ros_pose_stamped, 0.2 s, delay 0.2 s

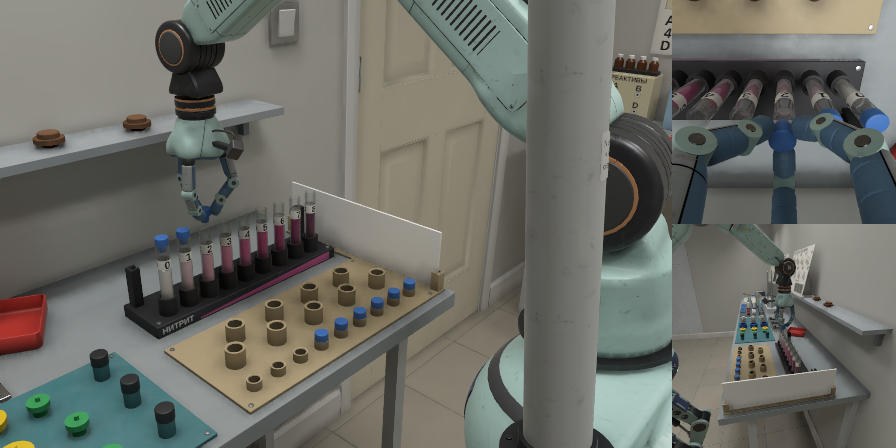R 551 85 173, 0 0 -100, 50 87 0, 15, tips 0 -16 146, 13 7 147, -14 8 146. Base. Camera -225 615 546, 62 -67 -40, -73 -68 1
pose: {position: {x: 0.5508, y: 0.0855, z: 0.1729}, orientation: {x: 0.256, y: 0.967, z: 0.000, w: 0.000}}
gripper: {position: 0.0154}
thumb: {thumb_x: 0.0000, thumb_y: -0.0165, thumb_z: 0.1462}
index: {index_x: 0.0130, index_y: 0.0071, index_z: 0.1467}
middle: {middle_x: -0.0136, middle_y: 0.0080, middle_z: 0.1464}
base: {forward: 0.0000, left: 0.0000, turn_left: 0.000}

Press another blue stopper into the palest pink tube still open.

pose: {position: {x: 0.5510, y: 0.0873, z: 0.1580}, orientation: {x: 0.257, y: 0.966, z: 0.001, w: 0.001}}
gripper: {position: 0.0156}
thumb: {thumb_x: 0.0000, thumb_y: 0.0087, thumb_z: 0.1311}
index: {index_x: -0.0182, index_y: -0.0110, index_z: 0.1216}
middle: {middle_x: 0.0167, middle_y: -0.0101, middle_z: 0.1224}
base: {forward: -0.0001, left: -0.0002, turn_left: 0.000}
